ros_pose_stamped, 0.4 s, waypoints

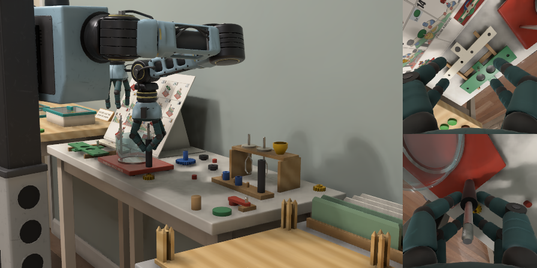R 321 -18 84, 0 1 -100, 62 -79 -1, 17, tips 18 -17 131, 19 16 131, -19 8 128, -19 -8 128. L 459 306 170, 1 -1 -100, -85 -53 0, 65, tips 18 41 131, 19 -41 131, -19 -41 131, -19 41 131. Base. Camera -755 -1329 430, 69 70 -18, 71 -70 0
right_pose: {position: {x: 0.3213, y: -0.0179, z: 0.0838}, orientation: {x: -0.945, y: -0.326, z: -0.002, w: 0.005}}
right_gripper: {position: 0.0169}
right_thumb: {thumb_x: 0.0184, thumb_y: -0.0171, thumb_z: 0.1308}
right_index: {index_x: 0.0186, index_y: 0.0160, index_z: 0.1311}
right_middle: {middle_x: -0.0186, middle_y: 0.0075, middle_z: 0.1283}
right_ring: {ring_x: -0.0186, ring_y: -0.0076, ring_z: 0.1283}
left_pose: {position: {x: 0.4591, y: 0.3064, z: 0.1697}, orientation: {x: 0.875, y: -0.484, z: 0.004, w: 0.001}}
left_gripper: {position: 0.0652}
left_thumb: {thumb_x: 0.0184, thumb_y: 0.0406, thumb_z: 0.1310}
left_index: {index_x: 0.0186, index_y: -0.0408, index_z: 0.1313}
left_middle: {middle_x: -0.0186, middle_y: -0.0410, middle_z: 0.1310}
left_ring: {ring_x: -0.0186, ring_y: 0.0409, ring_z: 0.1311}
base: {forward: 0.0000, left: 0.0000, turn_left: 0.000}

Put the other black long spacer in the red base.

right_pose: {position: {x: 0.3221, y: -0.0264, z: 0.1731}, orientation: {x: -0.948, y: -0.319, z: 0.000, w: 0.005}}
right_gripper: {position: 0.0290}
right_thumb: {thumb_x: 0.0183, thumb_y: -0.0232, thumb_z: 0.1308}
right_index: {index_x: 0.0186, index_y: 0.0230, index_z: 0.1310}
right_middle: {middle_x: -0.0186, middle_y: 0.0213, middle_z: 0.1307}
right_ring: {ring_x: -0.0186, ring_y: -0.0214, ring_z: 0.1308}
left_pose: {position: {x: 0.4591, y: 0.3065, z: 0.1698}, orientation: {x: 0.875, y: -0.484, z: 0.004, w: 0.001}}
left_gripper: {position: 0.0656}
left_thumb: {thumb_x: 0.0183, thumb_y: 0.0404, thumb_z: 0.1310}
left_index: {index_x: 0.0186, index_y: -0.0412, index_z: 0.1313}
left_middle: {middle_x: -0.0186, middle_y: -0.0413, middle_z: 0.1307}
left_ring: {ring_x: -0.0186, ring_y: 0.0415, ring_z: 0.1310}
base: {forward: -0.0002, left: -0.0001, turn_left: 0.000}
